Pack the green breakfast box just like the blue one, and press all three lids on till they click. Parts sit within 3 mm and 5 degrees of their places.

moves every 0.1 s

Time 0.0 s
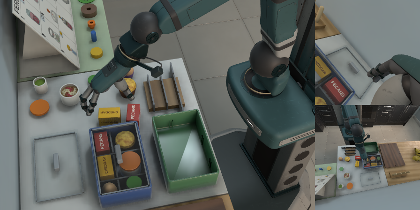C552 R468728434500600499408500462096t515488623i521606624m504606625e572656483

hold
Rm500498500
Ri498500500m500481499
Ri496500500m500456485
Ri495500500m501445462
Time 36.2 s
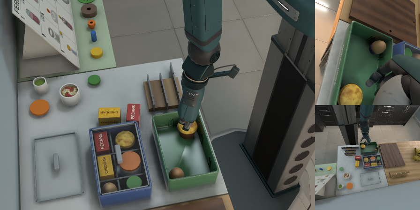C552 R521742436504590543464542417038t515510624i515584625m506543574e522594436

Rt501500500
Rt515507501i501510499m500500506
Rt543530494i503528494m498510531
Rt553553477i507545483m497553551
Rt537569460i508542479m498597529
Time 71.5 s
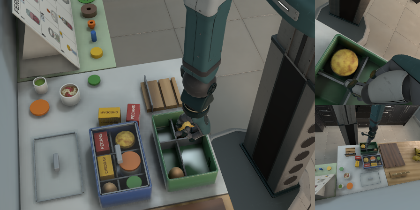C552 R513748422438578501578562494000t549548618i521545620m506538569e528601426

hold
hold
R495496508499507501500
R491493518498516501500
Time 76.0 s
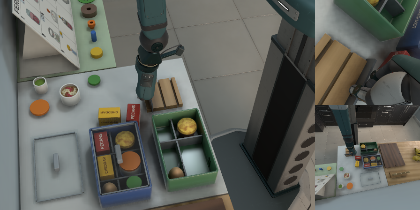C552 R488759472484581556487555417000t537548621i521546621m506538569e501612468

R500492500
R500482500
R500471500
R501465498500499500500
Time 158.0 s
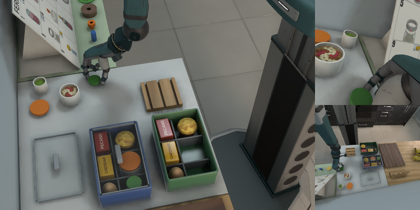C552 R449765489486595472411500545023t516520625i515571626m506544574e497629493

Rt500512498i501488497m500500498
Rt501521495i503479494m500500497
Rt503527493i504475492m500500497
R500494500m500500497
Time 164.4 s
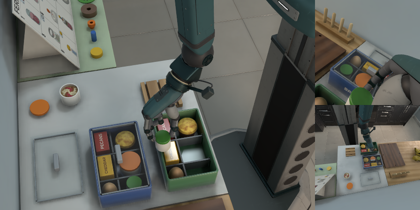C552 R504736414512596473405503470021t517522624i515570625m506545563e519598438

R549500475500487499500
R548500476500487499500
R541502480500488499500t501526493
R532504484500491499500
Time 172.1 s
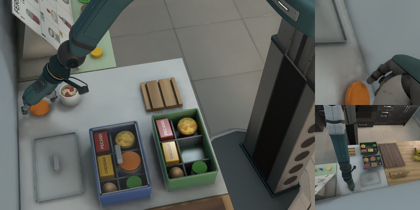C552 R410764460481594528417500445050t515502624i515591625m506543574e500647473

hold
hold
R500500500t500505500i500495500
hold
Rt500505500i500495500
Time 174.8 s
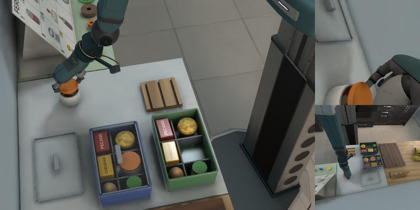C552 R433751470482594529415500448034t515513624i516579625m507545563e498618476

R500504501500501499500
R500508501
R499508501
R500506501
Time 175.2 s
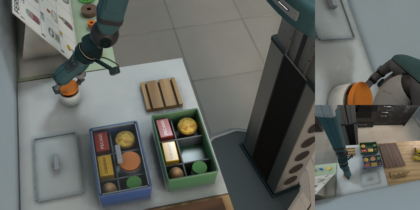C552 R433753470483594529414501448034t515513624i516579625m507545563e498621477

R500505500
R500505500
R500506500
R500507500
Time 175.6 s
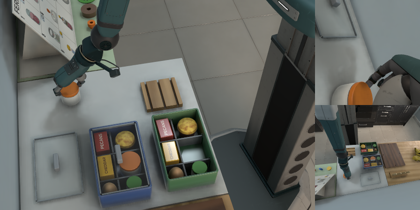C552 R433756470483594529414500448034t515513624i516579625m507545563e497623477

R501507500
R501508500t504528495
R500503500
R500497500
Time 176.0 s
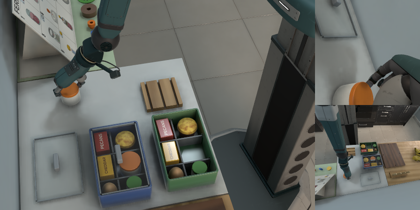C552 R433756470482594529414500448034t515513624i515579625m507545563e497623477

R500492500
R501488500
R501491500
hold
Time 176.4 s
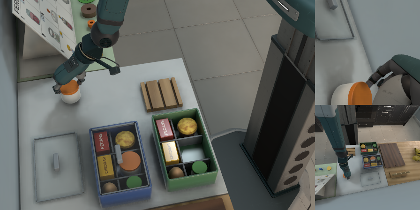C552 R433752470483594529414500448034t517513624i516579625m507545563e498620477

hold
R500484500
R503468499500500500500
R512462494500499500500
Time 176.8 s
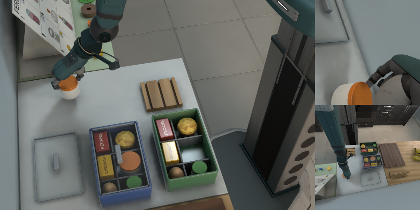C552 R433746470483594529414500448034t517513624i516579625m507545563e499613477

R522465487500497500500
R533477481500495500500
R542491477500494500500
R545498475500493499500
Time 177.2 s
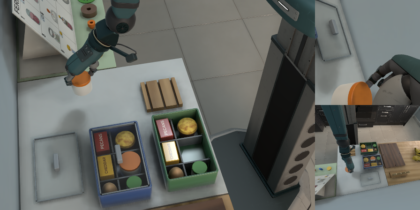C552 R447735462480594528418500443034t517513624i516579625m507545563e503600472

R545500474500492499500
R545501474500491500500
R546501474500491500500
R546500474500491499500t501528494
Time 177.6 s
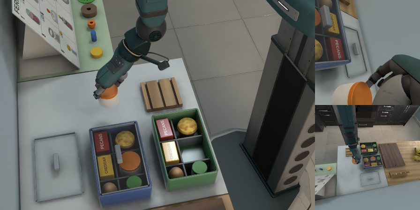C552 R467736451477594525426500432034t517513624i516579625m507545563e506597462

R545500474500490499500
R546501474500489500500
R546501474500489500500
R546500474500488500500
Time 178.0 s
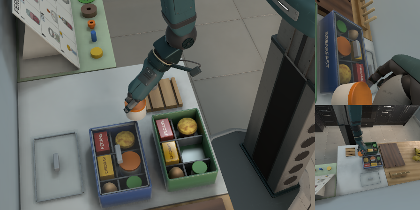C552 R486736440473594522438500422034t516513624i516579625m507545563e511597451

R546500474500487500500
R547500473500487499500
R547500473500486499500
R547500473500485500500
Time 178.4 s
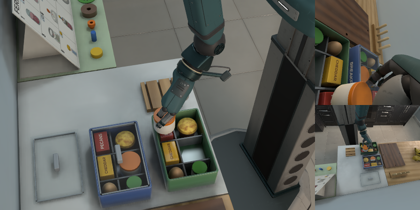C552 R506736429469594516455501411034t516513624i516579625m507545563e519598437

R545501474500485500500
R539503479500487500500
R530504483500490499500
R517502490
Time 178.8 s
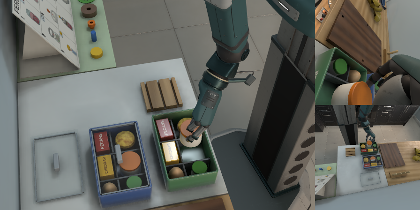C552 R522737419467594511473501404034t516513624i516579625m507545563e529600426

hold
R501500499499500500500
hold
hold
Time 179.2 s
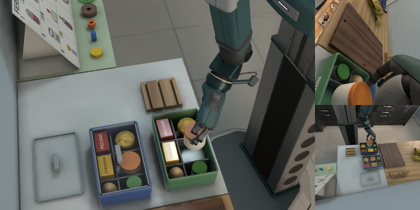C552 R524737418467594509474500403034t516513624i516579625m507545563e530601425

R501507499501498501500
R501516499501496502500t500527495
R501519499
R501518500500499501500
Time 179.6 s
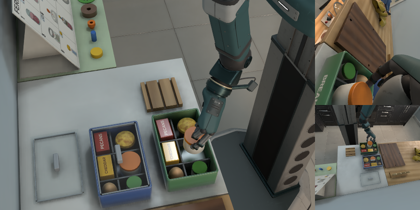C552 R524742418465593509477501403034t515513624i516579625m507545563e530607423

R500518500
R500518500
R500517500
R500515500
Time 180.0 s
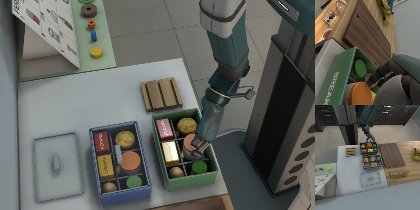C552 R524751418464593509478501402034t515513624i516579625m507545563e529616421

R500511500
R500508500
R500504500t502528494
hold
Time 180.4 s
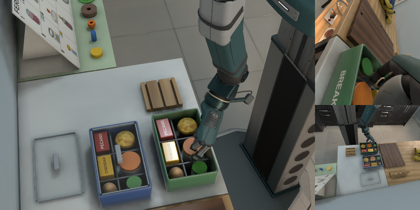C552 R524754418464593509478501402034t515513624i516579625m507545563e528619421

hold
Rt502521497i501480497
R500501501t501507499i501493499
Rt500499500i500501500
Rt500497500i501503500
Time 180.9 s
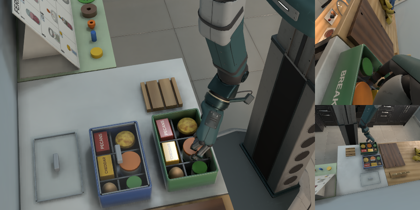C552 R524754418464593509478501403036t515512624i515580625m507545563e528620421

Rt500496500i500504500
R500500500
Rt500497500i500501500m500500501
Rt500499500m500499503
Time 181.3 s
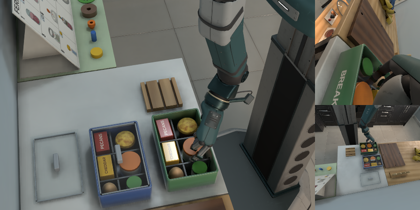C552 R524754418464593509478501402041t515508624i516583625m507544563e528620421

R500499500
R500495500
R500490500t500501500m500500504
R500486500t500502500m500500506
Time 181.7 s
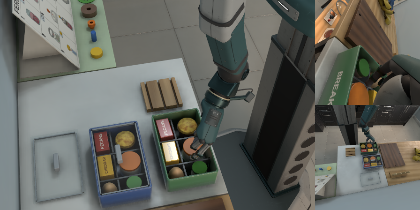C552 R524751418464593509478501402041t515508624i516583625m507543567e529617421

R500485500m500500506
R500490500i499500500m500500505
hold
hold
Rm500500501
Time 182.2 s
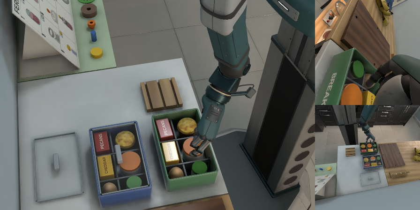C552 R524748418464593509478501402039t515509624i515583625m507543574e529613422

Rt509506500i506493500m499495496
Rt512518501i505491502m499495496
Rt511515501i505488500m499495496
Rt509514500i503487499
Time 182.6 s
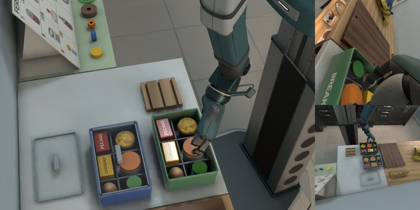C552 R524748418464593509478501402017t526524625i521572626m505538570e529613422

R500499500t509516499i502486498m500499499
Rt508513499i500488498
Rt507508499i499489498
Rt507502499i499489497
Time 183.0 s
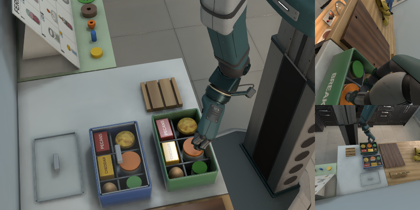C552 R524748418464593509478501402000t536537624i521557624m506537569e529613422

Rt506500499i499489497
Rt506500499i499490497
Rt506500499
Rt506500498
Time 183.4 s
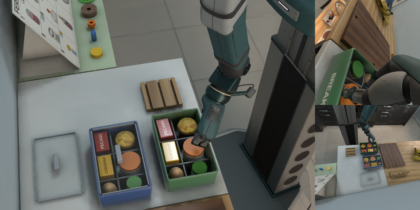C552 R524748418464593509478501402000t544537623i520546620m506537569e529613422

Rt505500498i500499499
R499498500500501499500t502500499
R495488500499505497500t501500499
R490479499498509494500t501499500
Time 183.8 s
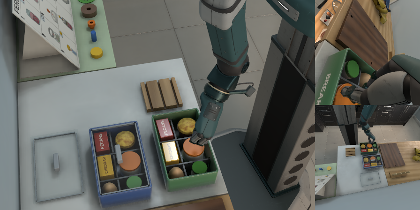C552 R523744418468594510473501404000t546537622i520545619m506537569e529610423

R481484499497517490500t503500499
R472494499496523486500t504500499
R468499498495526485500t505501499
R468499498494527486500t504501499
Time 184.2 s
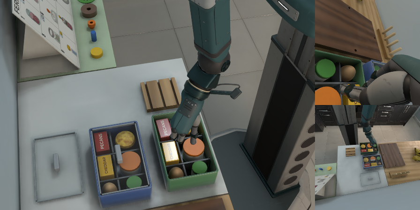C552 R512742417491599510442503419000t551537621i520545619m506537569e525601430

R469499499495527486500t505500499
R468499499495527486500t505500498
R468499500495527487500t505500498
R468500500495527488500t505501498
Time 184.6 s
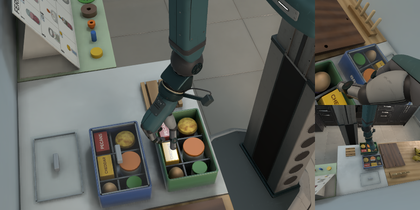C552 R499742416515599501415513448000t557537618i520545619m506537569e520598437

R468500500495527488500t504501498
R468500500495527488500t504501498
R467500501495528488500t503500498
R468500501495528489500
